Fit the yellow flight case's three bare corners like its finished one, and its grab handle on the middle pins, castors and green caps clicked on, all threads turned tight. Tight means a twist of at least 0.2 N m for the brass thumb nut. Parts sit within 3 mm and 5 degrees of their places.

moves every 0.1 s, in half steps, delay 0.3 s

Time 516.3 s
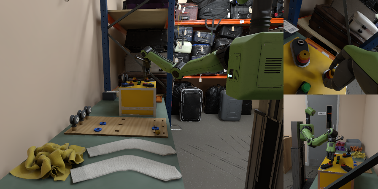C512 R507540600499600501507499600015t517528624i516572625m507544574r490540566e562522536

R520500503t500499500i501490499
R505500535500498502500i501493499
R492500543499494508500i500498500
R484500524501492506500i500502500
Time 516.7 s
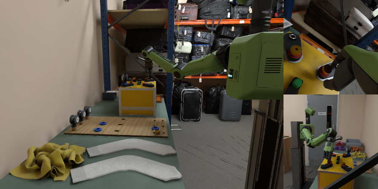C512 R514540599504600500512500599017t515526625i514571626m507544574r490540566e565523537

R479498507501492506500i500503500
R475500503501494506500t503504500
R473502506501494506500
R472502510501492508500t506508499
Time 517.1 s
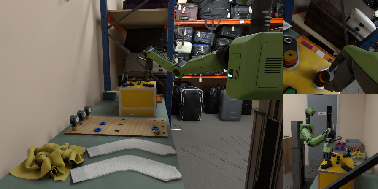C512 R512540605501600500508500600019t512521625i515567625m507544574r490540566e563519537

R479500495501496504500t506510498
R495500465500504498500t503510498
R508500457501508494500t500503499
R516498474501508494500t498498501
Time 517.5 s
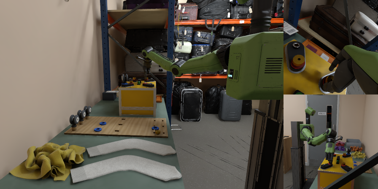C512 R507540606496600500503500600021t515519625i515568625m507544574r490540566e561518536

R522500491499506494500
R527500496497506493500
R531498492497508493500t499499500i499493499
R532498488499508492500i499491499
